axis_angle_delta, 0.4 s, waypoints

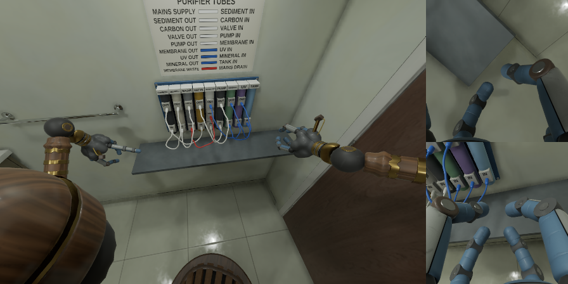R 719 -182 1120, 79 46 -41, -7 -60 -80, 40, tips 0 -30 179, 30 0 179, 0 29 179, -30 0 179. L 470 671 979, 33 -13 -94, -91 -32 -27, 24, tips 0 22 179, 146 0 158, 0 -22 179, -146 0 157. Base. Head 15 44. Camera 114 23 1587, 69 19 -70, 26 -97 0

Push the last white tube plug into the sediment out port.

done
